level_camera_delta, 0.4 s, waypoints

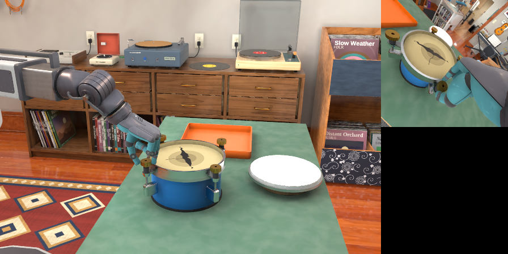R -115 450 962, -1 100 1, 100 1 6, 11, tips 15 24 122, 16 67 122, 7 33 70, -8 29 65, -17 31 57. Base. Camera 592, 0 35 94, 100 0 0

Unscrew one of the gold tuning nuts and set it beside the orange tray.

R499500500498602500502t500500500i500502500m500502510r500499506l500500506 B500500500
